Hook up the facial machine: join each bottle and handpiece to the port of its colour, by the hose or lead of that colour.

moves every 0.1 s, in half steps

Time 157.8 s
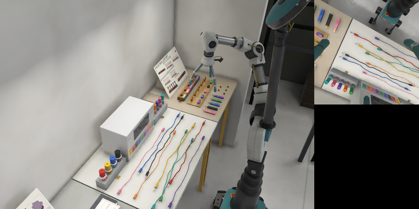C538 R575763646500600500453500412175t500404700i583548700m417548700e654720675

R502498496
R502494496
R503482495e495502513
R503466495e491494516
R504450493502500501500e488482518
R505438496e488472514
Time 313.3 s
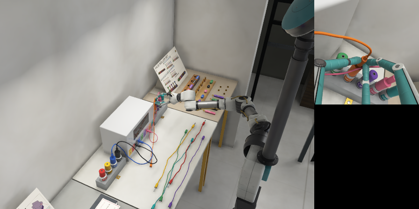C538 R496827682422547541544495589004t500481697i503501701m497500701e632778608

hold
hold
R497494496500500491500
R494494499498502483500
R492500493498516483500e468484505
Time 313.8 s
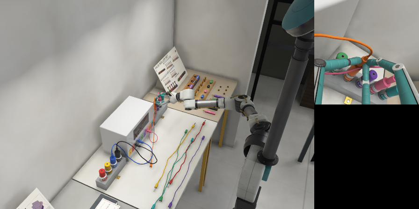C538 R495827682425551542545493589004t500481697i503501701m497500701e631776608

R494508490498528487500e470510497
R499516490500528496500
R502524496499516497500t500524492i460477475m539479476
R503528504499492497500t500521493i463480478m535481479
R503530506499472497500t500515496i469483483m528485484
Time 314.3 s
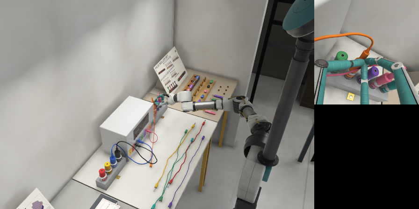C538 R495830682431555548552491585001t500490694i504497701m498495699e628778608

R500520509500464500500t500505500i473490487m524493489e494456511
R504506509500466500500t500506500i472489486m525491488
R504506509500468500500t500491505i494502499m503504501
R503506506500482500500t500496504m503504500
R501506498500500500500t500497503i493502498
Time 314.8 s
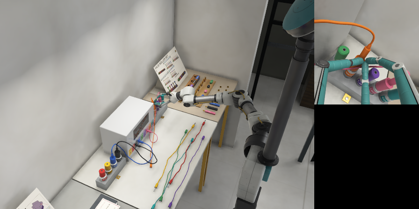C538 R495831684422554533534492594003t500485698i506500702m498498700e626768610

R497506489500514500500t500502501
R497508485501526498500t500503501
R495508484501536498500
R496506486501536498500t500503501
R498508495500516500500t500503501
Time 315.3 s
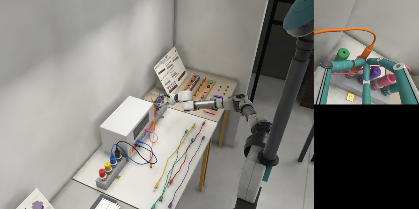C538 R495831682430554546550491586000t500490699i506502702m497501701e627775608

R501504503500492500500t500503501i493497497
R503494504500482500500t500505500
R503484499t500505500
Rt500506500
Rt500505498i489495496m508496497
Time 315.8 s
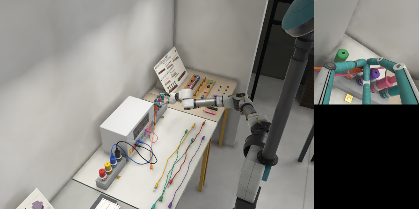C538 R495830683426554541543492590000t500493701i506503702m497502701e628773609

Rt500517493i475486488m522487489
Rt500527487i462479478m535479479
Rt500531484i457476472m541476473
Rt500530485m541477474
Ri458476473
hold
hold
hold
Rm540475474
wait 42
Rt500526488i460477475m538477476
Rt500513494i475486485m523485486
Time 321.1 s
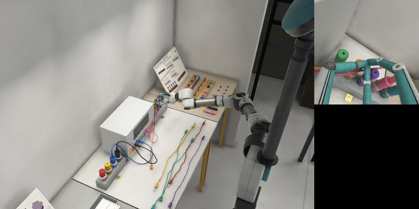C538 R495830682426554541543492590000t500497698i504502702m497503701e628773609

Rt500496500i497499495m501498496
Rt500488502i509506498m490505499
Rm490506500
Rt500493501
hold
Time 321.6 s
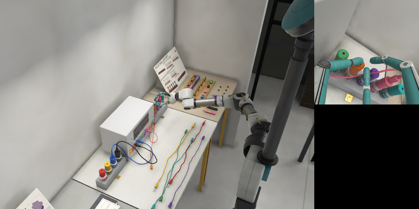C538 R495830682426554541543492590018t500484699i513508700m487508700e628773609

hold
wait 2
Rt500489500i492495500m508495500
hold
Rt500489500
Rt500494500
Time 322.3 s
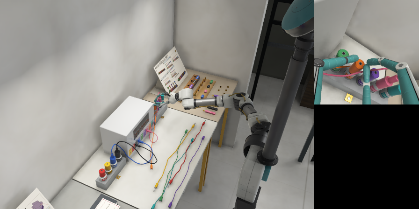C538 R495830682426554541543492590015t500472700i506503700m494503700e628773609

Rt500496500
hold
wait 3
R525488484
R549480472
R577470458505494496500
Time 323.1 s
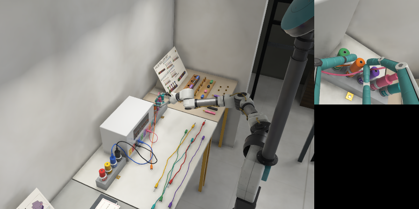C538 R498829681427554541544492590017t500469700i506503700m494503700e632772609

R595464451513484489500
R601464448529464472500
R599468447541444458500
R588470445551430448500
R580478441554422445500
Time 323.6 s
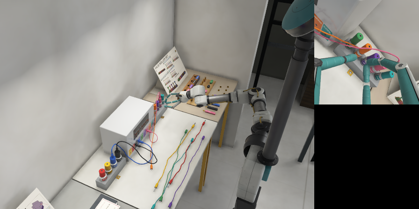C538 R516823672428560534517468593017t500469700i506503700m494503700e651762609

R567482431556416446500
R558486422557410449500
R547486409555408452500
R538488400554406454500
R530492394551404457500
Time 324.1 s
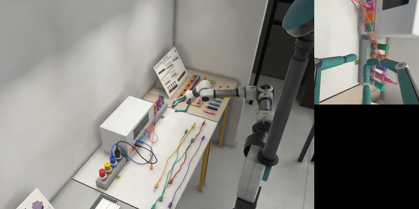C538 R528821656435574520453441565017t500469700i506503700m494503700e660756607

R526494393549400460500
R521494393546398466500
R521494393544396469500
R518496394542394473500
R513496396538392475500
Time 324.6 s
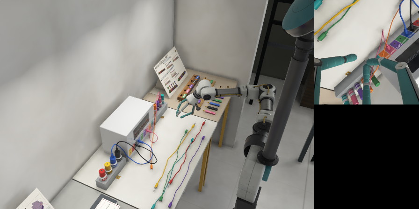C538 R533821635446584504416446498017t500469700i506503700m494503700e661754606

R502500399536390481500e472494510
R490502404532390483500e458496514
R477506408530388487500e443494517
R465510413528388490500e427504517
R451514419523386494500e413504519
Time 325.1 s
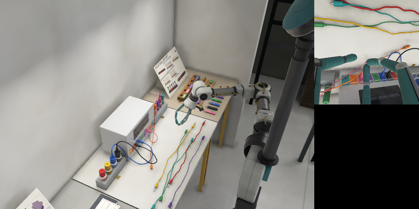C538 R532823615459591488439463430017t500469700i506503700m494503700e652754609

R438516421520386497500
R427518424517386502500
R422518426515386506500
R419520427511386508500
R419520427507386513500e369512495
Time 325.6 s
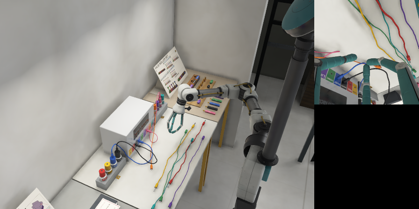C538 R519827600474593472508474404017t500469700i506503700m494503700e630756611

R419522427503386515500
R419522427501386519500
R419522427497386523500
R419524427493386526500
R424530430489388528500e367536451
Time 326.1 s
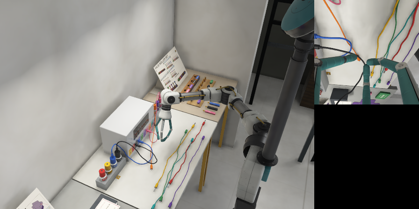C538 R504832585491590458576479438017t500469700i506503700m494503700e603760607

R430538432488392530500e371534444
R439558431488412526500
R448578431491438520500
R463594437494464511500
R477598449
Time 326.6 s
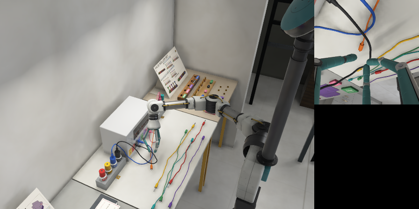C538 R493844572504586450599490490017t500469700i506503700m494503700e581769596

R490588460
R496572470e487534482
R499546481
hold
hold
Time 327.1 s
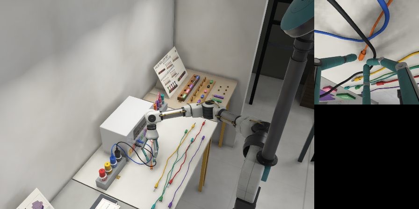C538 R491858566505586449599491493017t500469700i506503700m494503700e578775593

hold
hold
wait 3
R501508489502494501500
R501520482502488501500e488532480
R500526475500484500500e488580459
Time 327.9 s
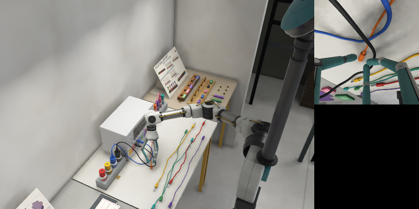C538 R491859565505586450599491495017t500469700i506503700m494503700e577776592

R502526483e495608450
R505518491e501588460
hold
hold
hold
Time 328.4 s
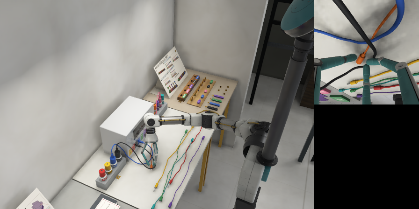C538 R492863564508586450600491500017t500469700i506502700m494503700e577790586

R502500496
hold
hold
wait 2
R503474499500506500500
R504450500500512500500
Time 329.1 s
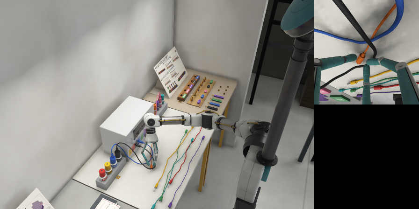C538 R492862564507586450600491499017t500469700i506503700m494503700e577790586

R509422505502520501500
R516404504502526501500
R533394497500530500500
R552396487500530500500
R579418476500522500500
